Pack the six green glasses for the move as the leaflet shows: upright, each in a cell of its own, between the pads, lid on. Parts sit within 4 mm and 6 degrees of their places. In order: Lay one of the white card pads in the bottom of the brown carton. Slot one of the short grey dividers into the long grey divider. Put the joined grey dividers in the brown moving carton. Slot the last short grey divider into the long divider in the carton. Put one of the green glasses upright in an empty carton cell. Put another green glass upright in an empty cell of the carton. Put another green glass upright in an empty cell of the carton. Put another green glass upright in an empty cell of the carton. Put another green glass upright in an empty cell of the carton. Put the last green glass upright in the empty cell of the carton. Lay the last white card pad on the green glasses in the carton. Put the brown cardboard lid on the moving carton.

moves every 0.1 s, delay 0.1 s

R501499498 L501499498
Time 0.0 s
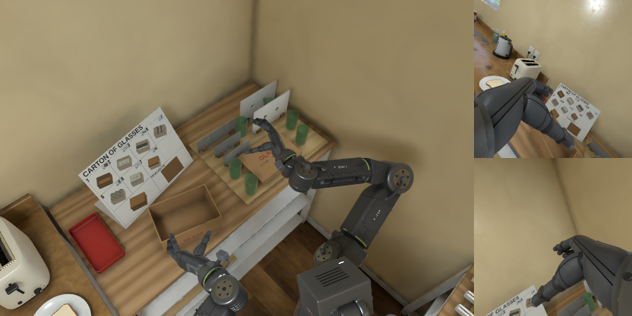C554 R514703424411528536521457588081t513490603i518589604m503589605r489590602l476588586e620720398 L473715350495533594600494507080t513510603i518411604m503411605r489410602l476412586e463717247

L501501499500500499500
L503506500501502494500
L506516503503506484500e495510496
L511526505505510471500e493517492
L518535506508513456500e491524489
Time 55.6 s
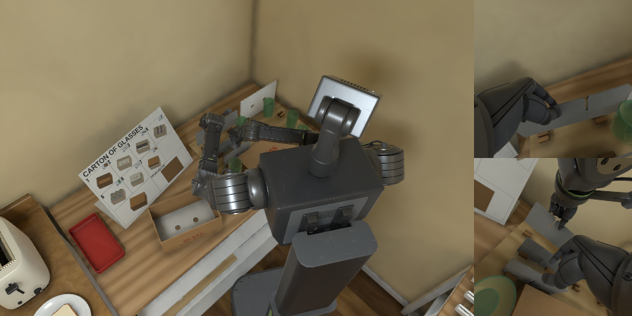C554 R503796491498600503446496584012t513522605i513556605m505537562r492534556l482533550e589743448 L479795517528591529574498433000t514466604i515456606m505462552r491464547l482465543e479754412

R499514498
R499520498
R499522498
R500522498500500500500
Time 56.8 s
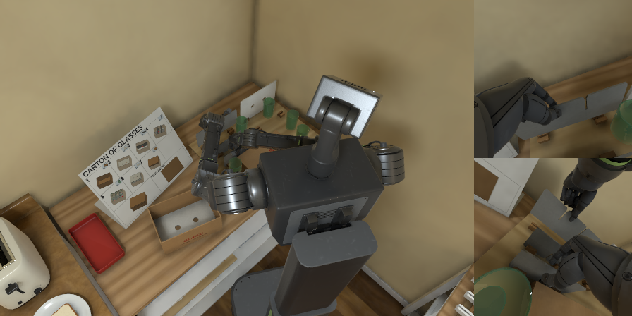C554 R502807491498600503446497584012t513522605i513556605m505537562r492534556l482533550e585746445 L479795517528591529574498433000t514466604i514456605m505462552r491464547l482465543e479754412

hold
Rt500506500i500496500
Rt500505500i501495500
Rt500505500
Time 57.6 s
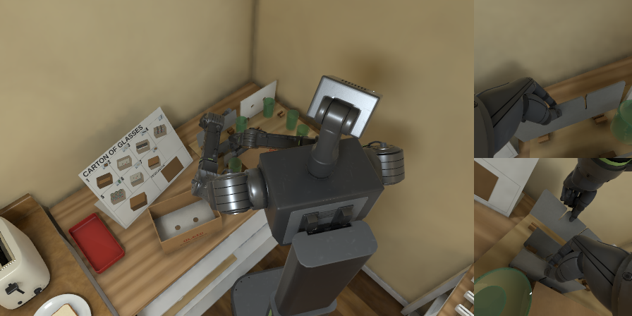C554 R502807491498600503446497584000t513532605i514547606m505536562r492534556l482533550e585746445 L479795517528591529574498433000t514466604i514456605m505462552r491464547l482465543e479754412

Rt500505498i500496498
Rt501512495i502490495m500500498r500500498l500500498
Rt502519492i503485492m500500497
Rt502519492r500500497l501500498
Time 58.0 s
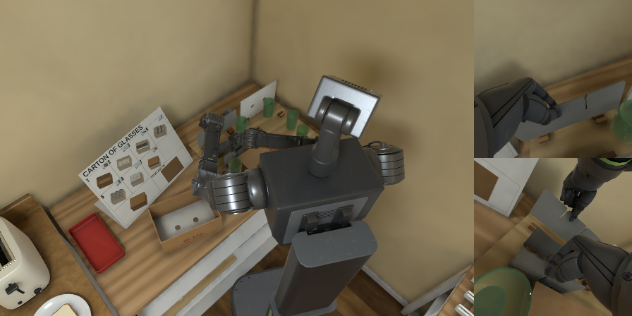C554 R502807491498600503446497584000t512533604i514544605m505537561r492534555l482533549e585746445 L479795517528591529574498433000t514466604i514456605m505462552r491464547l482465543e479754412

Ri503485493m500500497l501500498
Rm500500497r500500498
Rr500500498l500500498
Rt503517493m500500497r500500498l500500498
hold
Rm500500498r500500498l500500498
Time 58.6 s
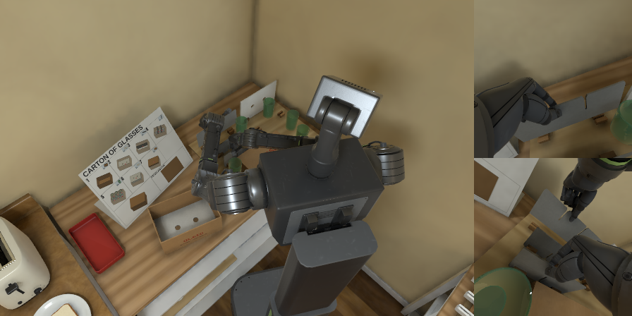C554 R502807491498600503446497584000t512534604i514544605m505537556r492534551l482533546e585746445 L479795517528591529574498433000t514466604i514456605m505462552r491464547l482465543e479754412

R501497499m500500498r500500498 L499495500500501500500
R501493499 L496489502500502500500
R501487499 L491479505500505500500
R501482499m500501499r500501499l500501499 L487470508500507500500
R504473499e509492510 L482459511500510500500
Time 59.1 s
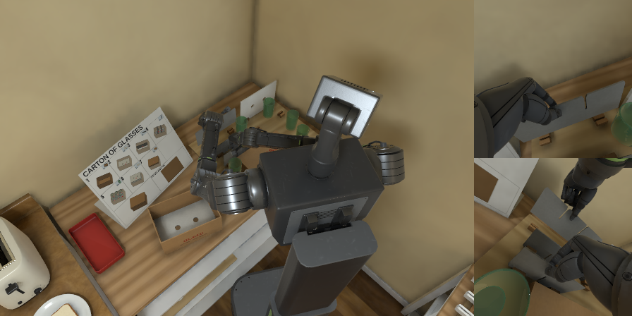C554 R502806491498600503446496584000t512534604i514544605m505537554r492533549l482533544e586745445 L478793518529591528574498432000t514466604i514456605m505462552r491464547l482465543e478753413

R508465499e514489514 L478451513500511500500
R514456500500501500500 L478448511500513500500
R520451499m500500499r499501499l500501499 L480450505500514500500
R528447499499502500500 L485457493500514500500
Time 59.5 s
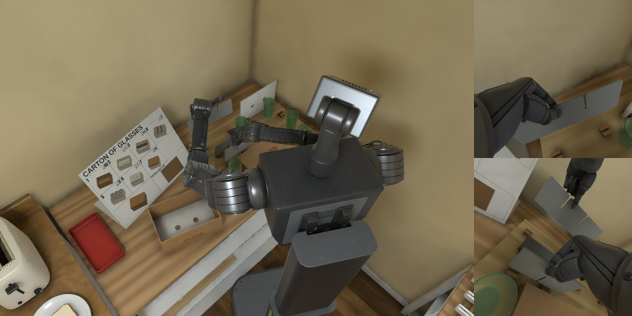C554 R503797491498600503446496584000t512534604i514544605m505538553r492534548l482534543e591743449 L472780522532592525566498425000t514466604i514456605m505462552r491464547l482465543e472746418

R535447499 L491466480501514500500
R543451499499502500500 L500477465501514500500
R549459500e546480514 L508486453500514500500
R556471500500502499500e554471516 L515493444500514500500t502484493
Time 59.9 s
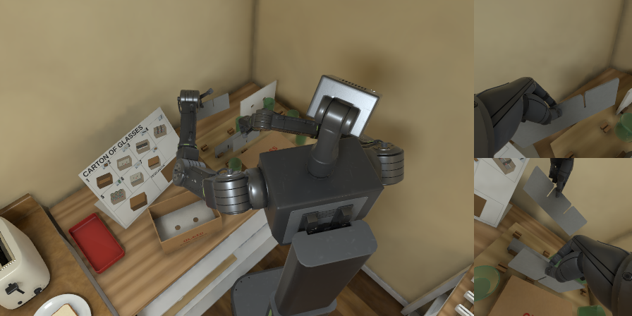C554 R514777491497600503448496585000t512534604i514544605m506538552r491535547l482535543e602739453 L467765518535592519551498414000t515466604i514456605m505462552r491464547l482465543e464743415

R561481501500502499500e559468512 L520497439499514500500e472510452
R566490500e561475502 L524500437499515499500e467502449
R566495500499502499500e561483492 L526500437499515499500e463491449
R561499500499502499500e554488487 L527501437499515499500e468490451
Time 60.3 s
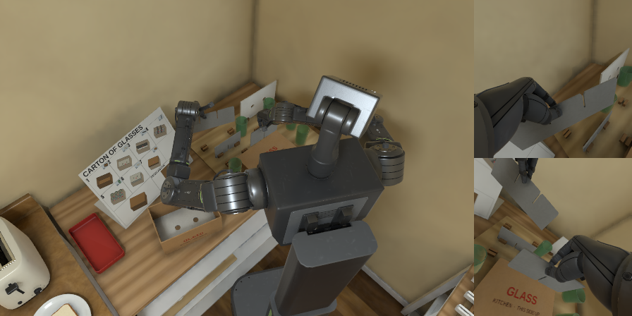C554 R533770491498600504450496586000t512534604i514544605m506538552r491535547l482535543e622730457 L472763499537592514537499407000t515466604i514456605m505462552r491464547l482465543e455748399

R552500500 L528500437499515499500t501485494e474490453
R540500500 L528501439499514499500
R528500500499501500500 L526501441499514499500
R516500500 L523501448499512499500
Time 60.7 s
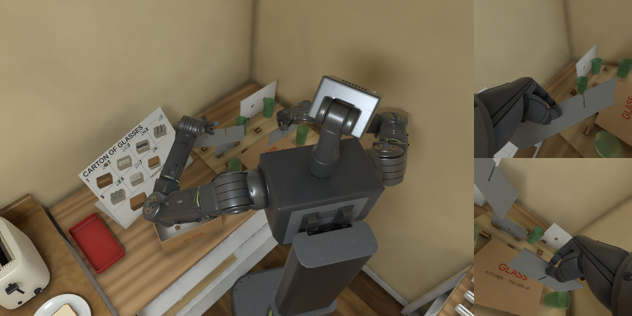C554 R552769491498600503451496587000t512534604i514544605m506538552r491535547l482535543e638727452 L481763477539592507521499402000t515466604i514456605m505462552r491464547l482465543e445745382

Rt504517493r500501499 L520500455499511499500
L515500466499508499500
L511500476499506499500
L507500487t500484493
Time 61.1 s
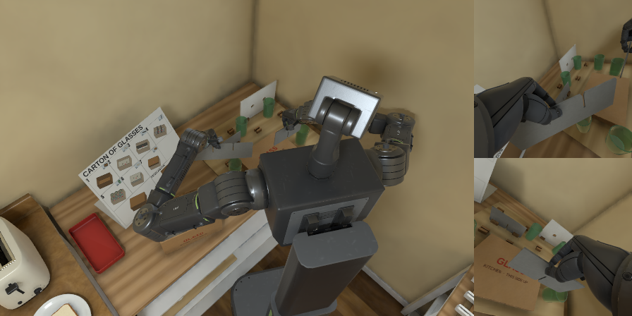C554 R556769491498600502452497588000t512534604i514544605m506538552r491536547l482535542e642726450 L487764462540592502508499400000t515466604i514456605m505462552r491464547l482465543e441741370

hold
hold
L501500498
hold
